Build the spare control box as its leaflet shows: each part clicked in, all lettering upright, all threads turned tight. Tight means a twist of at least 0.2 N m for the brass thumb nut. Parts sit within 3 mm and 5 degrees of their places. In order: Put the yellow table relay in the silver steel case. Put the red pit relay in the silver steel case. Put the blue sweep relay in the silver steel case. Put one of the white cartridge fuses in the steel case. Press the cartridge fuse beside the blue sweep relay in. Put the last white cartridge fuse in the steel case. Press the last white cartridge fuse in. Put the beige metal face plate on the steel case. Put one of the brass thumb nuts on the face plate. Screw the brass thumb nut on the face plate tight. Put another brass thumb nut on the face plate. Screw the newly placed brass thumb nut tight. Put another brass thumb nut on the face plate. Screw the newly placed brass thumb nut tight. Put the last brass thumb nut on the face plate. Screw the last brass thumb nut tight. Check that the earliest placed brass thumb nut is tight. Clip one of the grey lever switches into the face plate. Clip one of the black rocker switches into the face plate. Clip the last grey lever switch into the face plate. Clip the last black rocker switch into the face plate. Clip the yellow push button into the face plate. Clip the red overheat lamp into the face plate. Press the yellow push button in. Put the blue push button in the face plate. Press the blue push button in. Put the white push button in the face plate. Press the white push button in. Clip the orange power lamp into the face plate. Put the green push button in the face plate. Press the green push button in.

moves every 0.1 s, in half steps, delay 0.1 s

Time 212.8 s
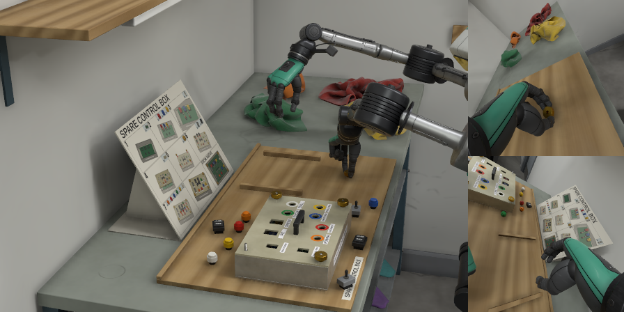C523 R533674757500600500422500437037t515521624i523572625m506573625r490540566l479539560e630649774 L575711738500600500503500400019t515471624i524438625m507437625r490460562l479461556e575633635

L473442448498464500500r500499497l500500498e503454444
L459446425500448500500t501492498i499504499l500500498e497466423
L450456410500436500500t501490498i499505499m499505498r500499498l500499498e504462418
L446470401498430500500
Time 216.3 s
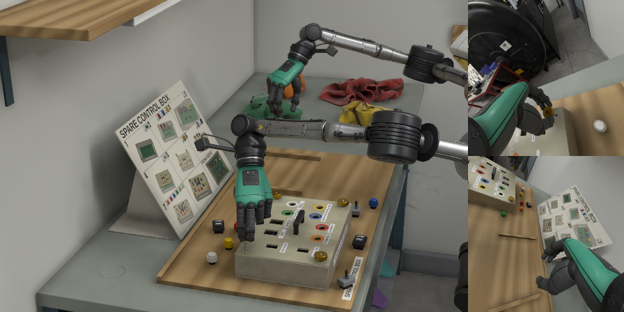C523 R533674757500600500422500437037t515521624i523572625m506573625r490540566l479539560e630649774 L502690612500600500497500600018t515470624i523438625m506437625r490457555l478458551e573632593

hold
L500502500500500502500
L498506500
L500508500
L500508500
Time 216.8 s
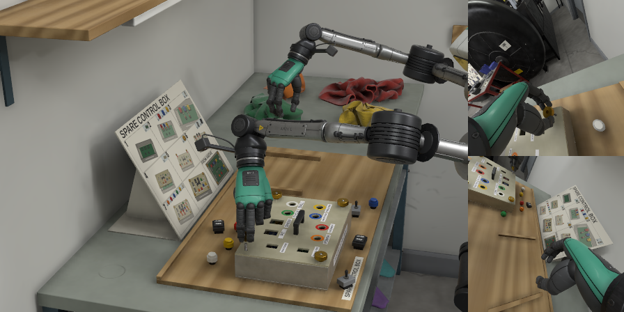C523 R533674757500600500422500437037t515521624i523572625m506573625r490540566l479539560e630649774 L501691612499600500497500600018t515470624i523438625m506437625r490457555l478458551e573632593

L500506500
L500506500
L502508500
L502510500
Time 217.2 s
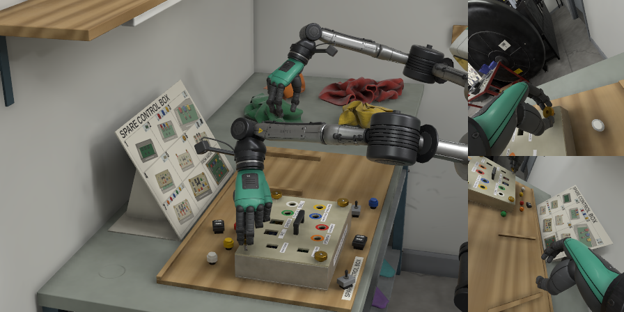C523 R533674757500600500422500437037t515521624i523572625m506573625r490540566l479539560e630649774 L501692612499600500497500600018t515470624i523438625m506437625r490457555l478458551e572633593

L500510500
L500508500
L500508500
L502506500
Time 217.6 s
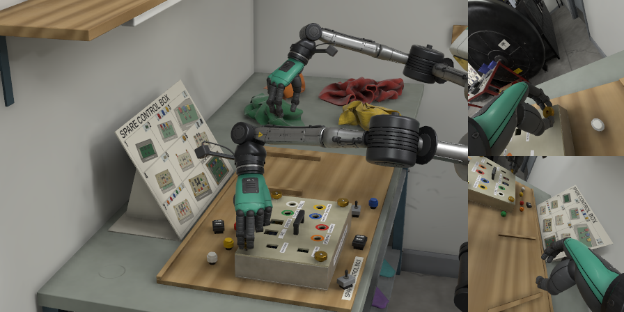C523 R533674757500600500422500437037t515521624i523572625m506573625r490540566l479539560e630649774 L501695612499600500497500600018t515470624i523438625m506437625r490457555l478458551e572634593

L502504500
hold
hold
L502500500502500500500t500495499i500503499m500503499
Lt499500500i500501500m500501500
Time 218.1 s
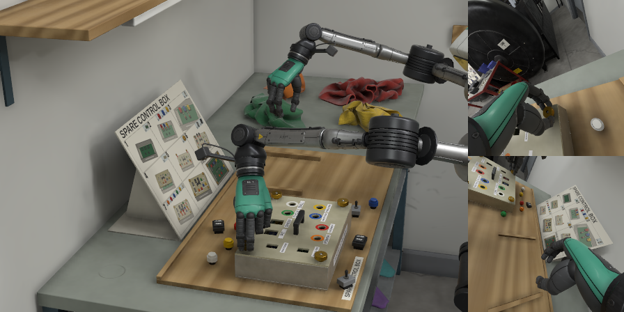C523 R533674757500600500422500437037t515521624i523572625m506573625r490540566l479539560e630649774 L501696612499600500497500600018t515470624i523438625m506437625r490457555l478458551e572635593

Lt500501500i500499500m500499500
Lt500501500i500498500m500498500
L500500500t500502500i500497500m500497500
Lt500503500i500497500m500497500
Lt500506500i500493500m500495500r500502504l500501503
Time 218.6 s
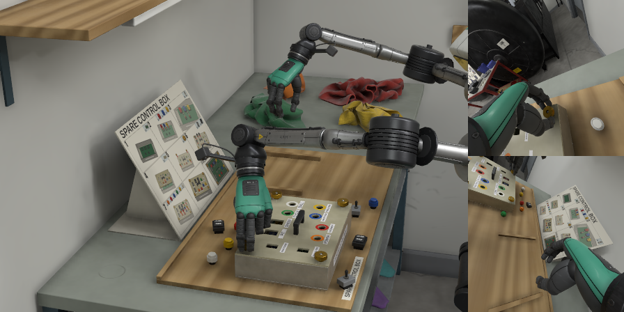C523 R533674757500600500422500437037t515521624i523572625m506573625r490540566l479539560e630649774 L501696612499600501497499600023t515472624i524436625m506434625r490457555l478458551e572635593

Lt500504500
Lm500497500r500502507l501502506
Lr500500504l501501503
L509500492r500500504l501502503
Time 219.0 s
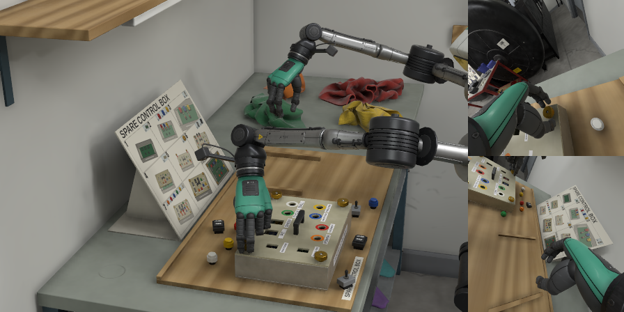C523 R533674757500600500422500437037t515521624i523572625m506573625r490540566l479539560e630649774 L501696612499600501497499600033t515477624i524429625m506430625r490459560l478460554e572635593

L520504478498500498500l501501503e511492475
L524504469r500500502e514490469
L518500468t500499500r500500502
L506500468l500500501
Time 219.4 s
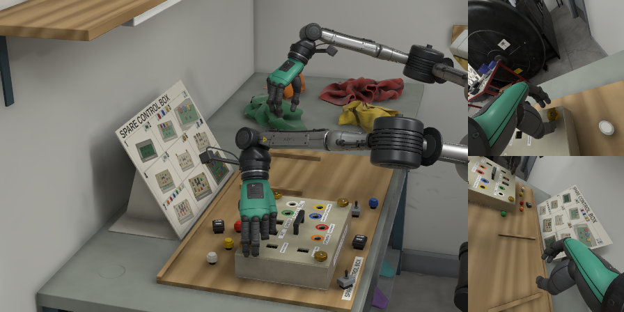C523 R533674757500600500422500437037t515521624i523572625m506573625r490540566l479539560e630649774 L504696608500600500497500600037t515481624i524429625m506429625r490459564l479461558e574633588

L492500469t501494500r500501501
L481500477t503493500
L471500487t506492500
L465500501t509494500
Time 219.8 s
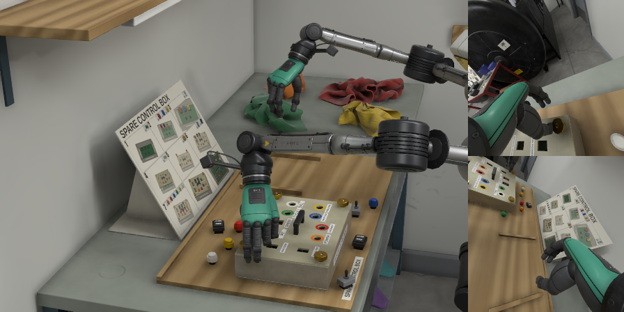C523 R534673757500600500422500437037t515521624i523572625m506573625r490540566l479539560e630649774 L504696603500600500497500600036t508480624i524429625m506429625r490460566l479461559e575634585

L469502516t511499500
L481504528t509504501
L494502534t506507501
L508500531t501510502
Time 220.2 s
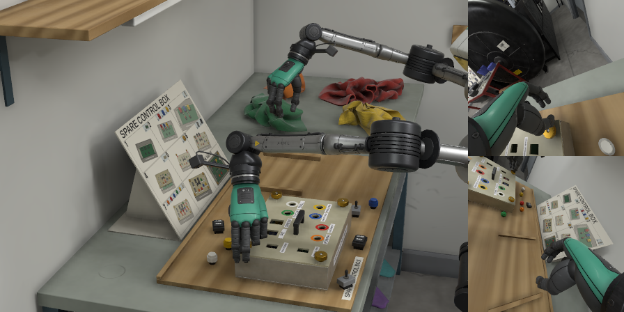C523 R533674756500600500422500437037t515521624i523572625m506573625r490540566l479539560e630649774 L498696604500600500497500600025t519469623i524429625m506429625r490460566l479461559e572636591

L521500524t497510502
L527498513t495509501e508488488
L530498498t493507500e512484479
L528500486t491502500
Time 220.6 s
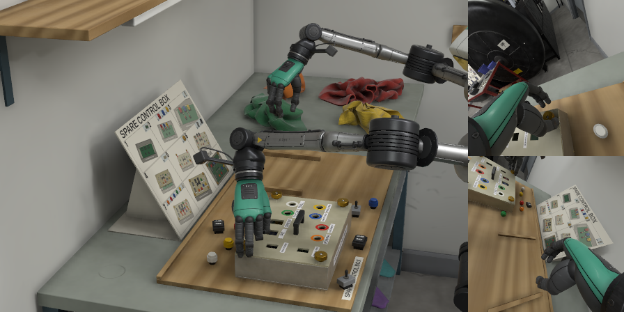C523 R533674757500600500422500437037t515521624i523572625m506573625r490540566l479539560e630648774 L501697609500600500497500600036t523480625i524429625m506429625r490460566l479461559e573635591

L520502478t492498500
L505498473t494494499
L492498471t498494499
L481500477t500492499
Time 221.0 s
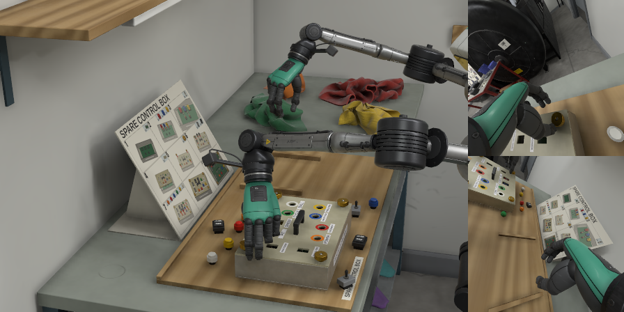C523 R533674757500600500422500437037t515521624i523572625m506573625r490540566l479539560e630649774 L505697605500600500497500600041t512485625i524429625m506429625r490460566l479461559e575633586

L473500487t504491500
L467500500t508492500
L469500516t512496501
L479502529t512502501
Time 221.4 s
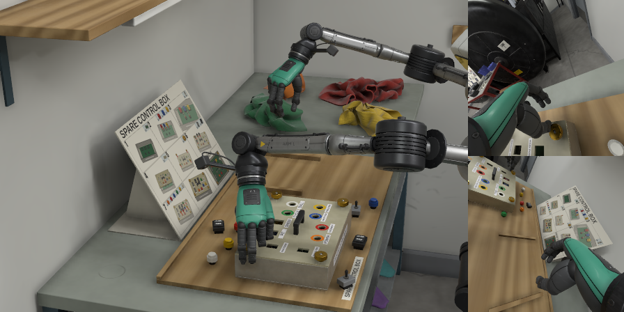C523 R534673757499600500422500437037t515521624i523572625m506573625r490540566l479539560e630649774 L501696602500600500497500600029t507472623i524429625m506429625r490460566l479461559e574635588

L494502534t509507502
L509502533t504510502
L522502526t499512502
L527500513t496512502
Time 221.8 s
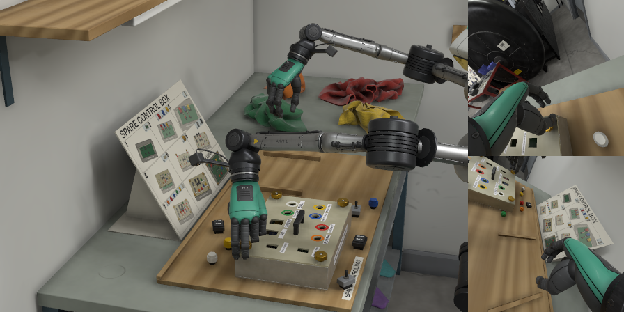C523 R533674757500600500422500437037t515521624i523572625m506573625r490540566l479539560e630649774 L499696607500600500497500600026t522470623i524429625m506429625r490460566l479461559e572635592

L531500500t493509501
L528500488t491504500
L520500478t491499499e513490475
L507500472t493495499
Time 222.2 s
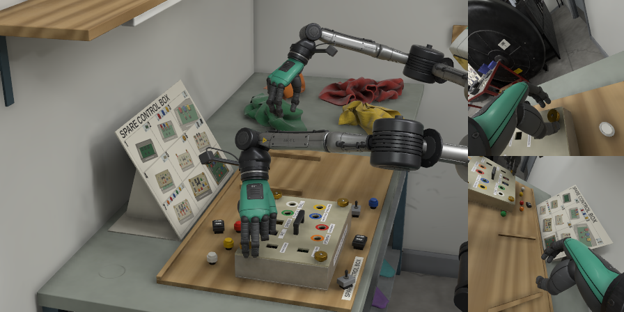C523 R533674757500600500422500437037t515521624i523572625m506573625r490540566l479539560e630649774 L504697608500600500497500600042t519486625i524429625m506429625r490460566l479461559e574634588

L492498471t497493499
L481498477t500491499
L473500489t504491500
L468500502t508492500
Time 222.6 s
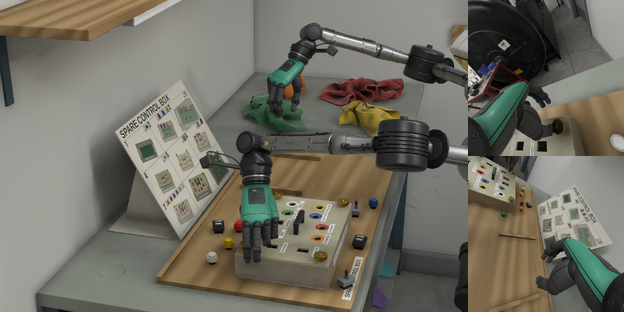C523 R534673757500600500422500437037t515521624i523572625m506573625r490540566l479539560e630649774 L504696602500600500497500600039t507483624i524429625m506429625r490460566l479461559e575634585

L469502516t511496501
L479504529t511502501
L494502534t508506502
L511502533t504510502
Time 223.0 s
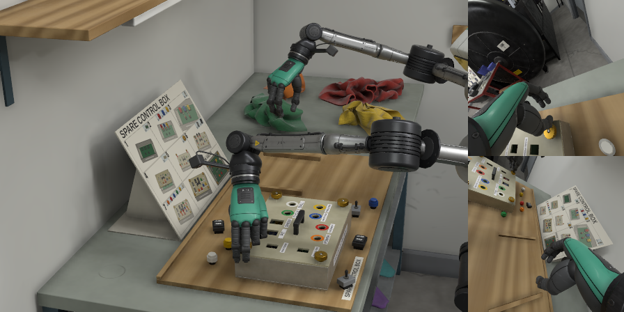C523 R533674756500600500422500437037t515521624i523572625m506573625r490540566l479539560e630649774 L498696604500600500497500600024t515468622i524429625m506429625r490460566l479461559e572635591

L522502526t500512502
L527500515t496512502
L531500500t492509501
L528500488t491504500e513490473
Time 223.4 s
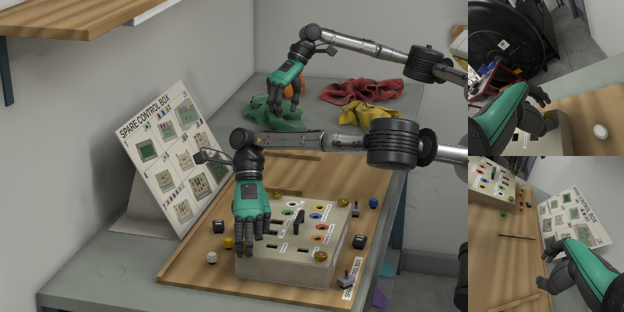C523 R533674757500600500422500437037t515521624i523572625m506573625r490540566l479539560e630649774 L501697609500600500497500600035t524479625i524429625m506429625r490460566l479461559e572635591

L520500478t491499500e511492475
L512500479t493495500e507494484
L506500487t495491499
Lt499490499
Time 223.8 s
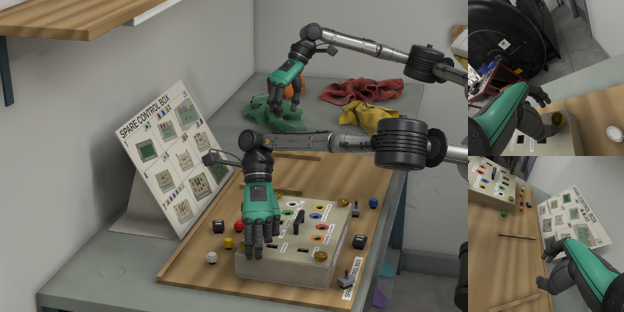C523 R533674757500600500422500437037t515521624i523572625m506573625r490540566l479539560e630649774 L505697606500600500497500600043t513487625i524429625m506429625r490460566l479461559e575633586

Lt501493499
Lt502495500
L497498495
L489500484t503498500
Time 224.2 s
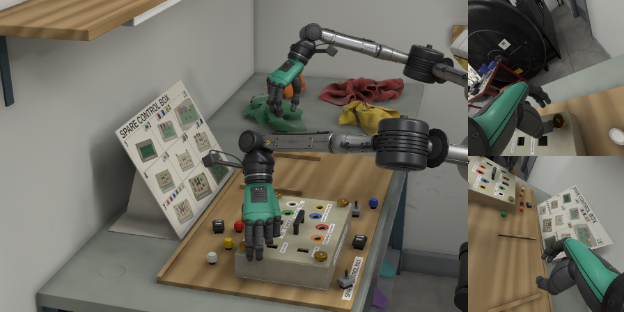C523 R533674757500600500422500437037t515521624i523572625m506573625r490540566l479539560e630649774 L505697605500600500497500600034t511477624i524429625m506429625r490460566l479461559e575633586

L480500482
L473500487t506498500
L472500491t507499500
L477502486t508502500
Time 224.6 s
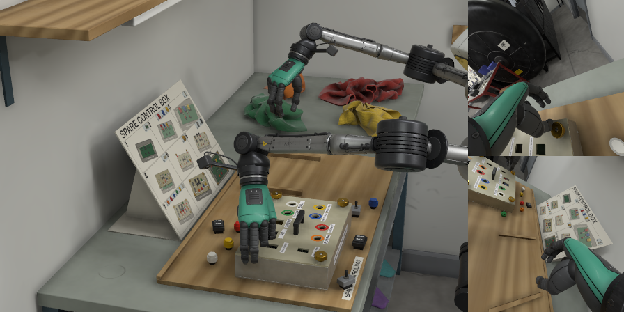C523 R534673757500600500422500437037t515521624i523572625m506573625r490540566l479539560e630649774 L502696602500600500497500600030t510473624i524429625m506429625r490460566l479461559e574634587

L478502494t506504500
L473498516t500503500
L477498539t498502501
L494500552
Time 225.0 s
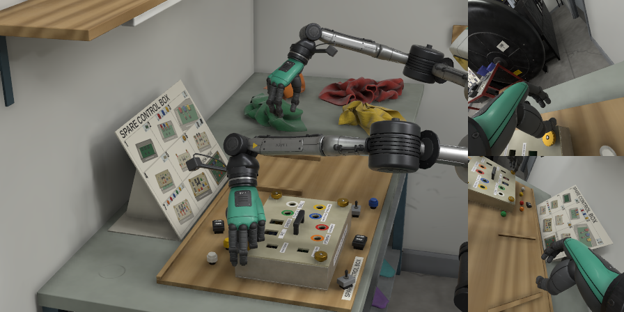C523 R533674757500600500422500437037t515521624i523572625m506573625r490540566l479539560e630649774 L496696602500600500497500600032t518476624i524429625m506429625r490460566l479461559e572636591

L516500548t498501500
L535498534e508482488
L536498517e510482480
L522498506e506492489
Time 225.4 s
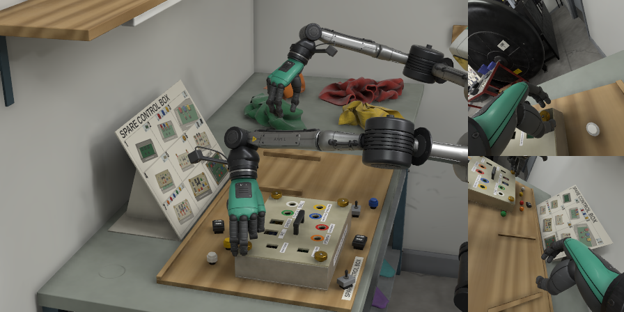C523 R533674757500600500422500437037t515521624i523572625m506573625r490540566l479539560e630649774 L499697611500600500497500600034t515478624i524429625m506429625r490460566l479461559e571635595

Le501498496
hold
hold
L498500500t500496500i500505500m501505500
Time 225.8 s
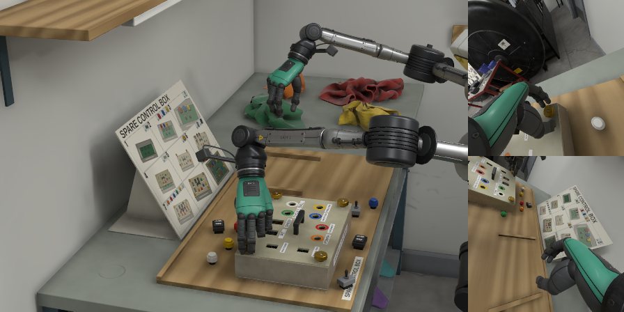C523 R533674757500600500422500437037t515521624i523572625m506573625r490540566l479539560e630648774 L502696612500600500497500600034t515478624i524429625m506429625r490460566l479461559e572634593

hold
Lt500496500i500505500m500505500
L500500500500504500500t500497500i500505500m500505500
L500500500500524500500t500497500
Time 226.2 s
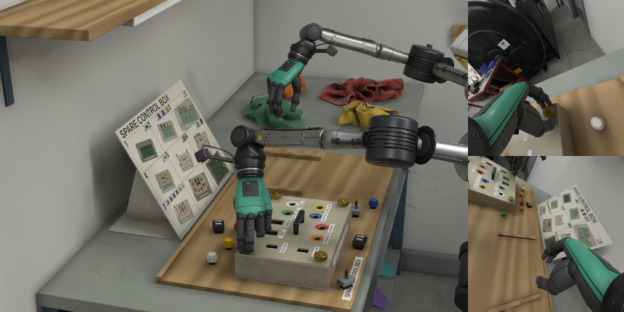C523 R533674757500600500422500437037t515521624i523572625m506573625r490540566l479539560e630648774 L501697612500600500497500600026t515474624i524434625m507434625r490460566l479461559e572635594

L502500500500548500500t500497500m500499500
L502500502502574500500t500499500m500501499e526502427
L502498502502590500500t501492498i499506498m500506498r500500499l500499499e533520410
L502498502502596502500t501484495i498511497m499510497r500500497l501500497
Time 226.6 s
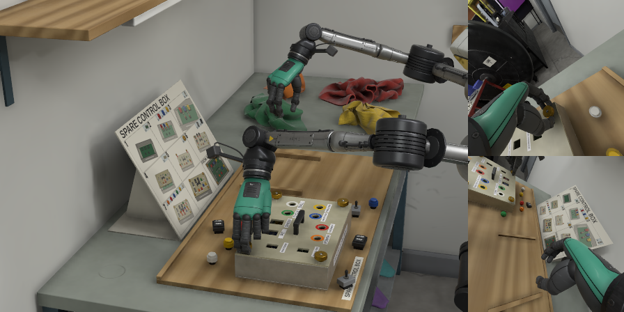C523 R533674757500600500422500437037t515521624i523572625m506573625r490540566l479539560e630648774 L501697612500600500530500595022t515472624i524435626m506435625r490460566l479461559e575634585

L503498504502598502500t502482494i498512496m499510496l501500497
L503498504502598500500t502481494i498512496m500510496r500500497l501500497
L503496504502598500500i498512496m500510496r500500497l500500497
L503496504502598500500t501483494r500500497
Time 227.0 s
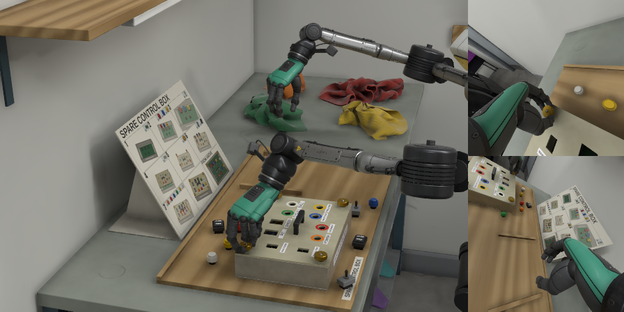C523 R533673757500600500422500437037t515521624i523572625m506573625r490540566l479539560e630649774 L501697612500600500586500551017t516469623i524437626m506437625r490460563l479461556e585639566

L503496504502598500500t501485495i498510496m500508496r500500497l500500498
L503496504502594500500t501488496i498509497m500507497r500499497l500499498
L501496504502590502500t501490497i499508498
L500496502502588500500r500499498l500499498
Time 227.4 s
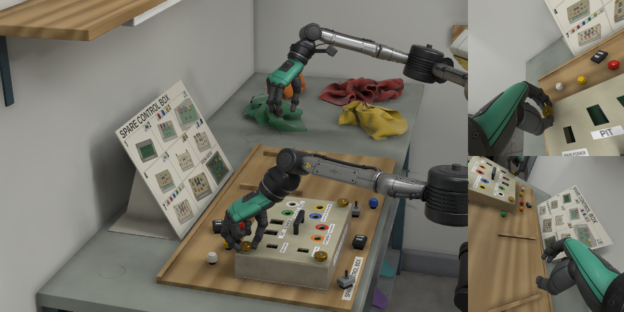C523 R533674757500600500422500437037t515521624i523572625m506573625r490540566l479539560e630649774 L501697611501600499598499481017t515469624i524437625m505437625r490460559l479461553e593646556

L500496502502588500500t501488497l500499499
L500496502502584500500t501489497m501506498r499499499l500499499
L500496502502576500500t500489497i499506498m501505498r499499499l500499499e471498526
L500496502502554500500t500490497i499505498
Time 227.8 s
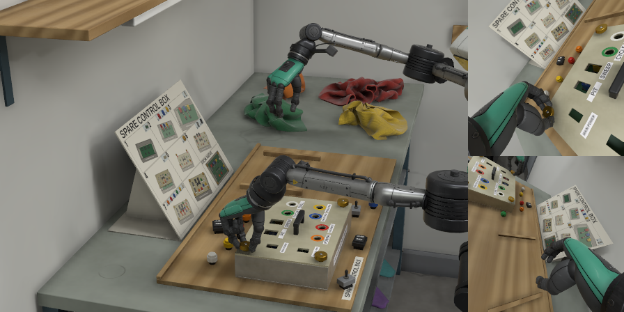C523 R533674757500600500422500437037t515521624i523572625m506573625r490540566l479539560e630649774 L501697612500600499567499426017t516470624i524438625m505438625r490459557l478459551e591648557

Lt499491498i499504499m500503499r500499499
L503496504500506500500t497492498
Lr500499499
Lt497492498i499504499m501502499
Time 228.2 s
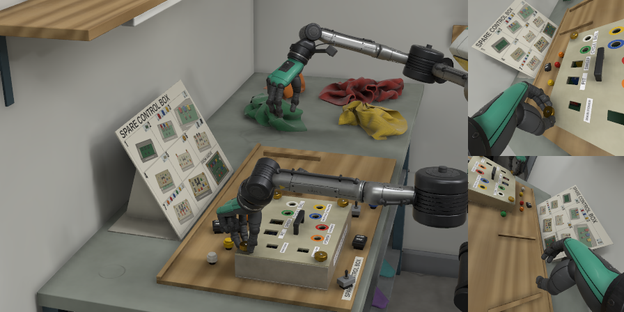C523 R533674757500600500422500437037t515521624i523572625m506573625r490540566l479539560e630649774 L501697612500600500547500412018t517471624i524438625m506439625r490458556l478459551e588648560

Lt499496499i500501499m500501499
Lt501500500i500499500m500501500
Lt501500500i500498500m499500500
Lt500501500i500497501m500499500
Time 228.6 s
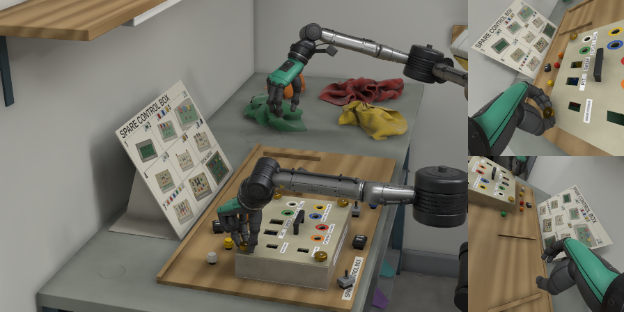C523 R533674757500600500422500437037t515521624i523572625m506573625r490540566l479539560e630649774 L501697612500600500547500412020t517472624i524438625m506437625r490457556l478459551e588648560

L502500500500500500500t500501499i500497500m500498499
Lt500503500i500496500m500496500
Lt499507500i500491500m500491500r500502504l500500503
Lt499506500r500501504l500501503
